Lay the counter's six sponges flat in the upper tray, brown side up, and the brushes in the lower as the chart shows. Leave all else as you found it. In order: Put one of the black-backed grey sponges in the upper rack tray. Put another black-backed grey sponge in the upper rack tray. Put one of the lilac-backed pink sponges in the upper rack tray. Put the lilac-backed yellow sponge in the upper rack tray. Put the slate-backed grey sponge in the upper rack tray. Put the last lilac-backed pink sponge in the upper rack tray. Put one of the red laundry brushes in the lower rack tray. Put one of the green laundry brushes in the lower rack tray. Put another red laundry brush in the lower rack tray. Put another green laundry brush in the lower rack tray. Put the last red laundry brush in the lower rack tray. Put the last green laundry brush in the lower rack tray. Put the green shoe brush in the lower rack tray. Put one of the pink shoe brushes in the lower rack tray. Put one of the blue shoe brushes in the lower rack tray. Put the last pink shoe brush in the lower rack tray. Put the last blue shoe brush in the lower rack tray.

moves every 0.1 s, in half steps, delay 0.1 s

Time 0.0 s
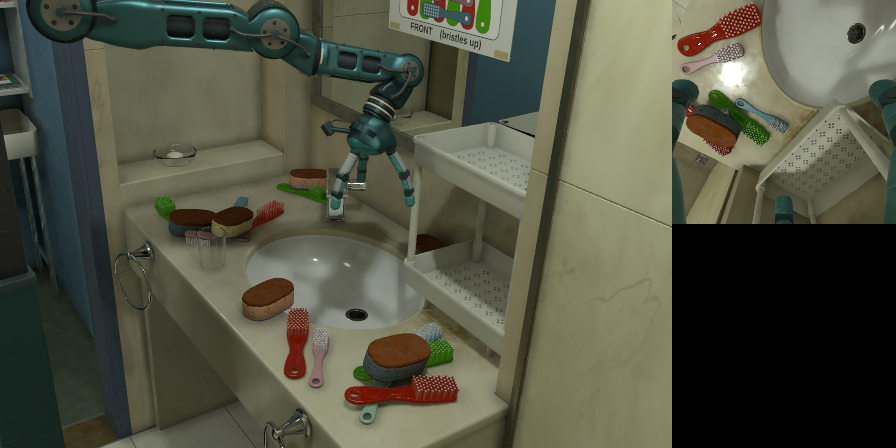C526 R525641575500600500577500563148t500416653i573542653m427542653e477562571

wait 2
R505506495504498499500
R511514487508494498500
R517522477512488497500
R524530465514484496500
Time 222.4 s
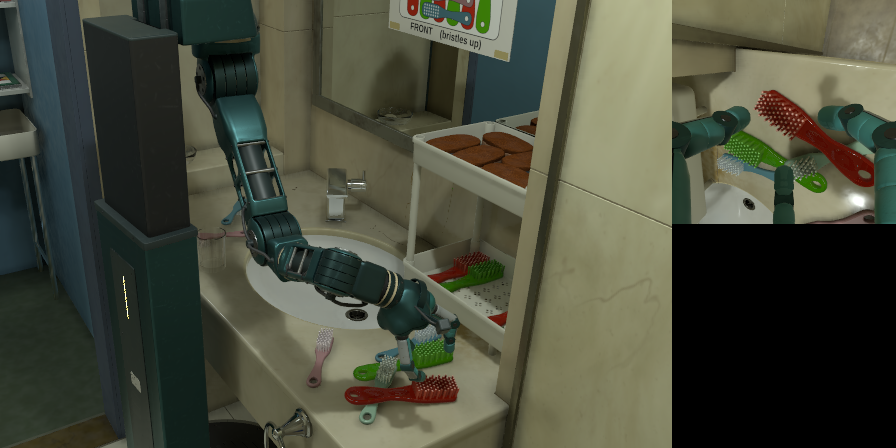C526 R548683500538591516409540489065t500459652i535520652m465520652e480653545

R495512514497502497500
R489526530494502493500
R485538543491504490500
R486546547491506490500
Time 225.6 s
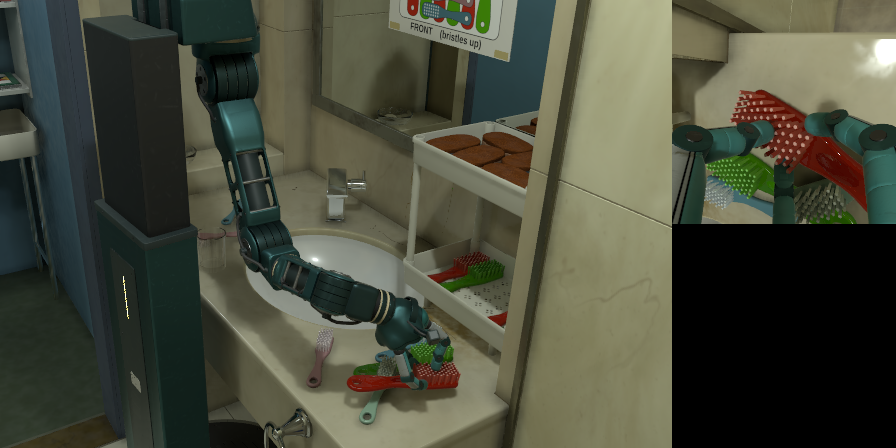C526 R551699512547588507412547489035t500482648i525514652m474515652e475666562

R538434573507488486500
R548446593508484485500
R548458595511486487500
R544468588512490492500
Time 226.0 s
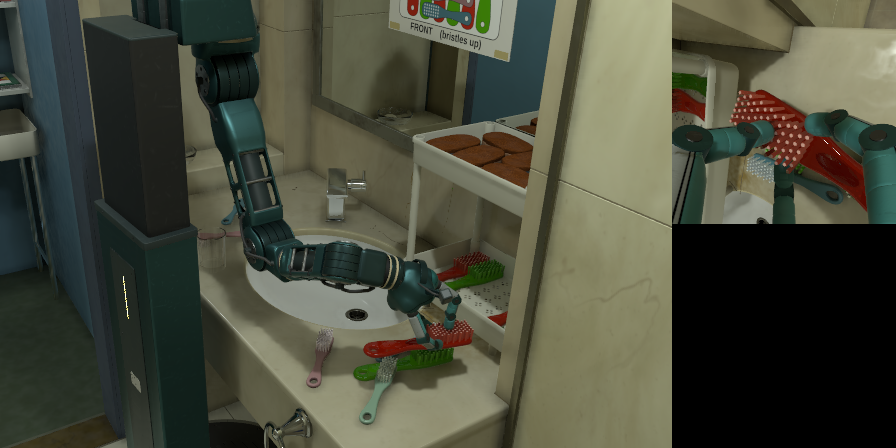C526 R559685526554583514418556484035t500482648i525514652m474515652e476667566

R540474578512492497500
R538480573513494501500
R538484571516498506500
R538486571517500508500
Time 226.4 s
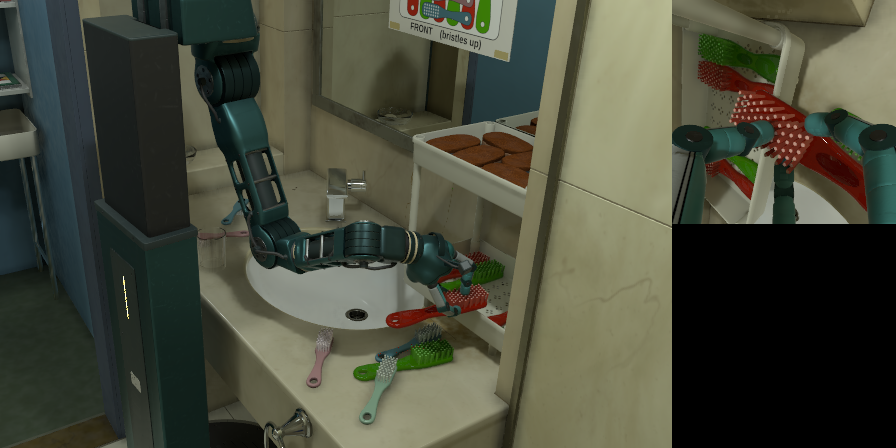C526 R568679544555580525421559484035t500482648i525514652m474515652e479668571

R534490563515502508500
R526492551513502509500
R517494533508502506500
R508498514
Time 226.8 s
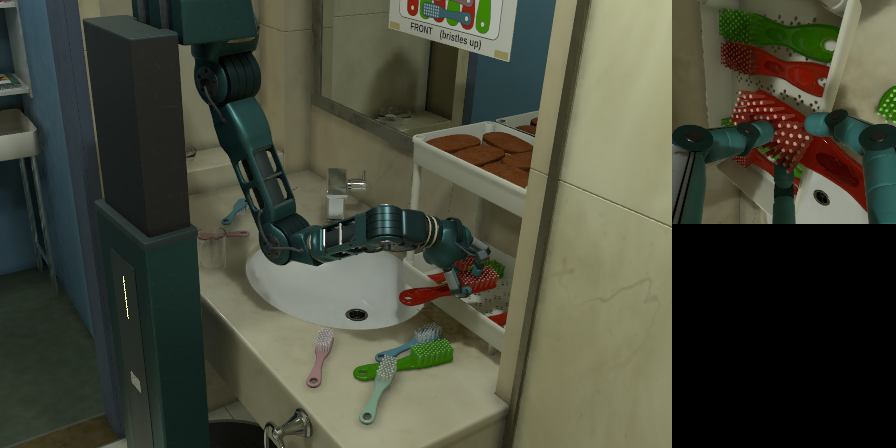C526 R575677558550580533417555491035t500482648i525514652m474515652e484667574

R501500504502500499500
hold
hold
R512500520507500504500
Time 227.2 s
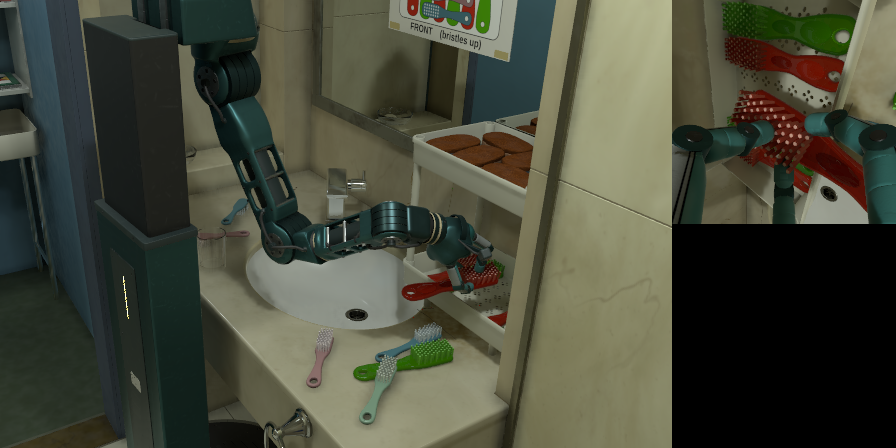C526 R576677560549580535416554493035t500482648i525514652m474515652e485667574

R524498543514502507500
R535496559521502509500
R542496563525504510500
R548494555530506511500
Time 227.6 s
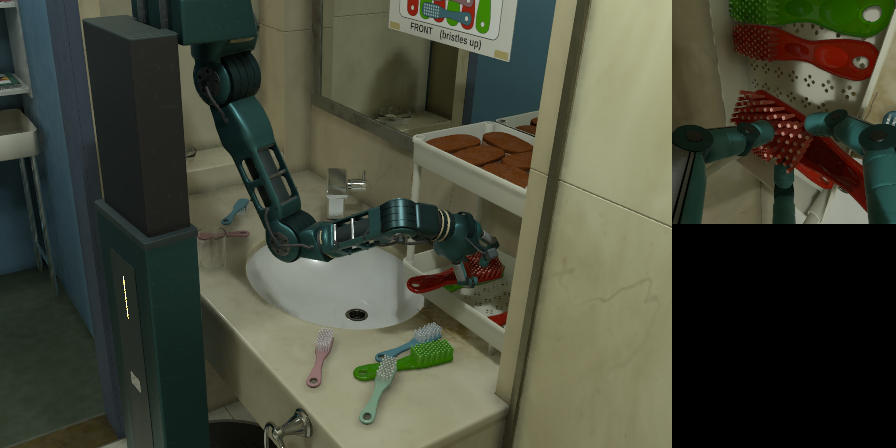C526 R581676568546578542414551498035t500482648i525514652m474515652e488666576

R552494546529506509500
R557496534524508504500
R559502528516510498500
R549512522497508490500
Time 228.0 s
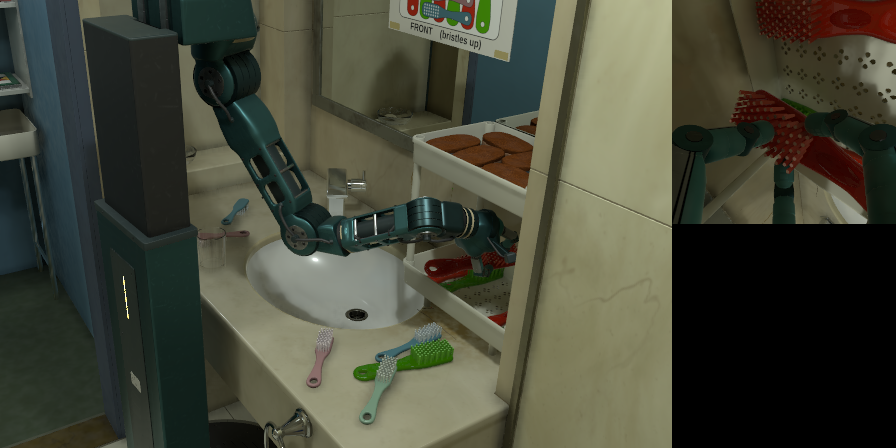C526 R592675578543571555411544512035t500482648i525514652m474515652e495663577

R535520515480504487500
R518528512472498487500
R507532511470492489500
R501532512471486493500
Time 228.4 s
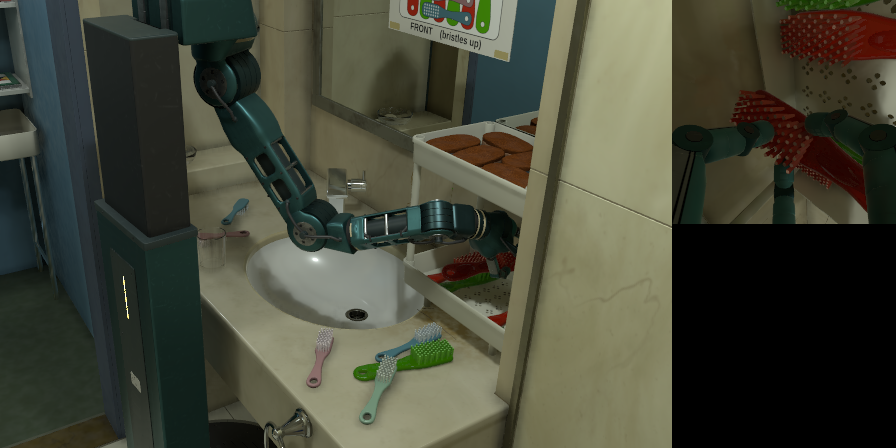C526 R600679582550573547415552510035t500482648i525514652m474515652e497663580

R499530513475484499500
R497526513480482503500
R497522513483482505500
R499518511483484505500
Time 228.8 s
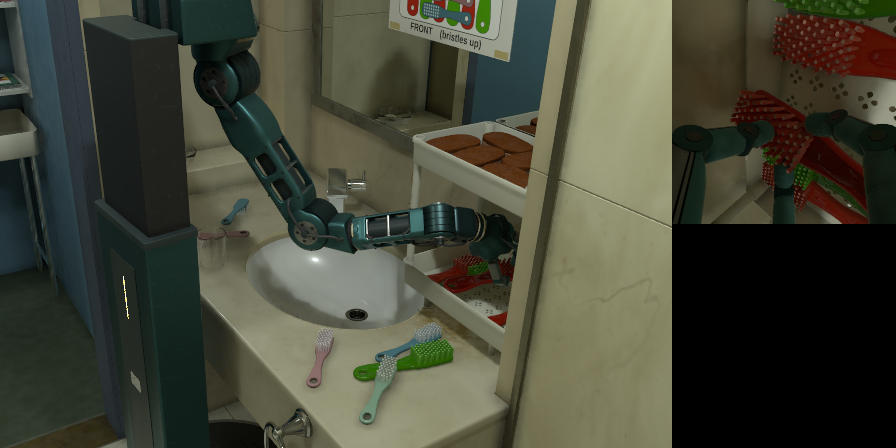C526 R600686585546580539416553490035t500482648i525514652m474515652e498663582

R499518511485486504500
R497516513487486506500
R499516513487486506500
R499516513486486504500
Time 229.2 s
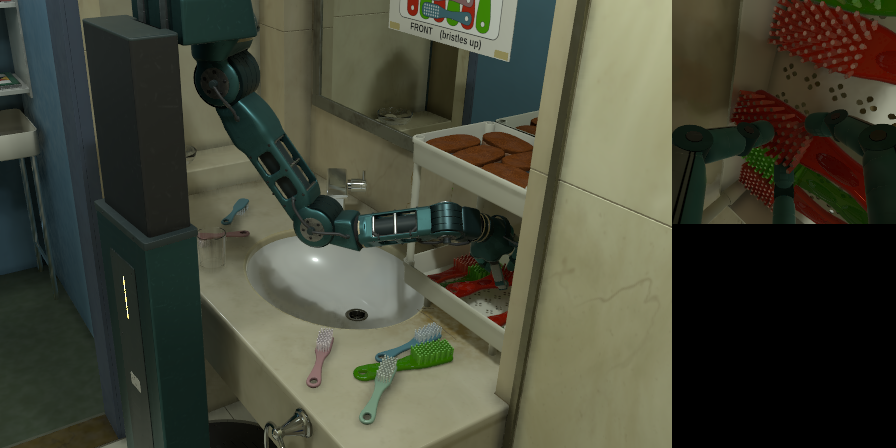C526 R600691587539586534416548474035t500482648i525514652m474515652e500661583

R499516513489486505500
R499516511493490504500
R500514506496496501500
R501510502
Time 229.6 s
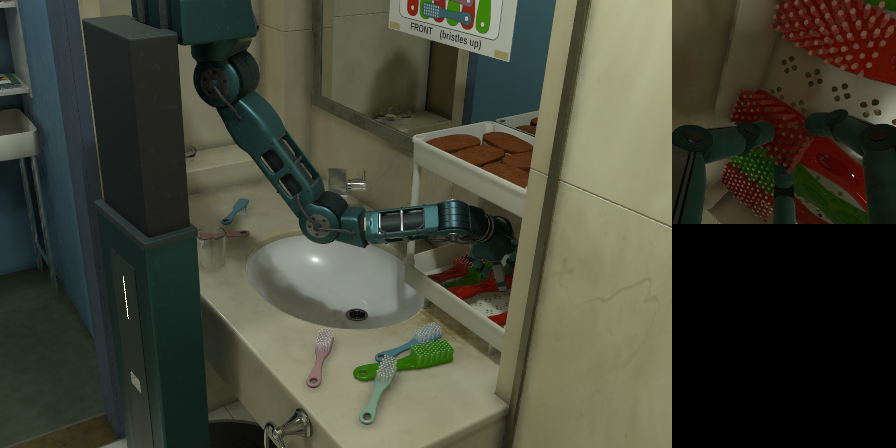C526 R599694589533589530418543463035t500482648i525514652m474515652e503659583

R502504501
hold
hold
Ri492495497m508495497
Ri499500500m501500500
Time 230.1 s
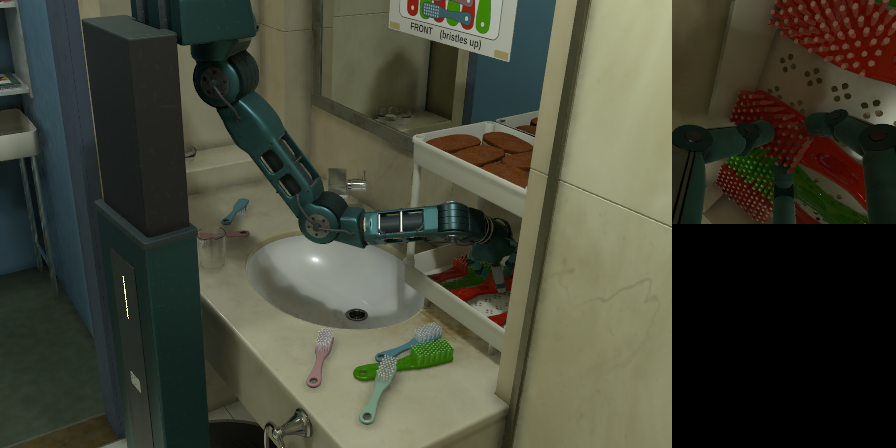C526 R599695589533590530418543462035t500482648i525514652m474515652e503660583

Rt500499500i501500500m499500500
Rt500498500i501501500m498501500
Rt500497500i501501500m498501500
Rt500497500i502501500m497502500
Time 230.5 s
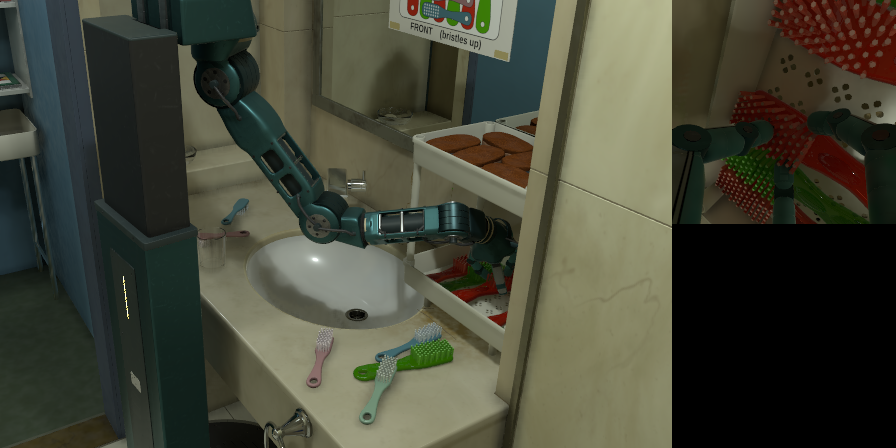C526 R599695589533590530418543462038t500480648i527516652m473515652e503659583

Rt500489503i505503500m493504501
Rt500488503i505503500m492505501
Rt500489503i503502500m491505501
Rt500493502m491505501
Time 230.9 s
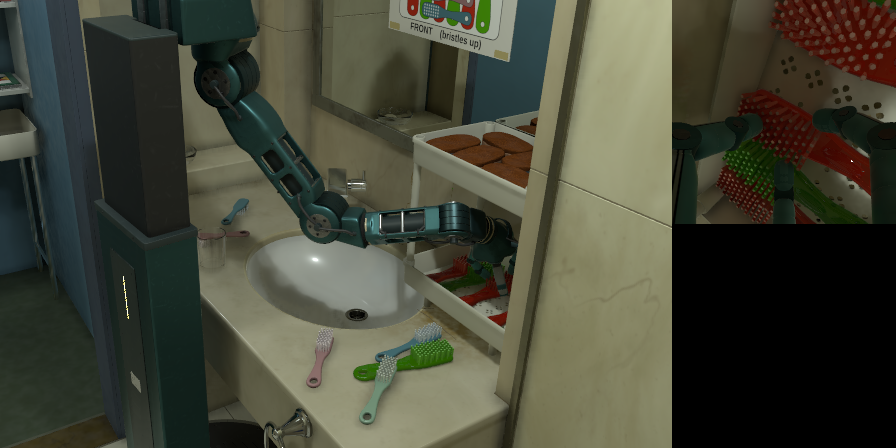C526 R600695589533590530418543462051t500469651i532518652m471517651e503659583

R499502502501500502500m490506501
R498502501503498505500
R499500498506496507500t500499500m491505501
R499500496506496509500m493504501
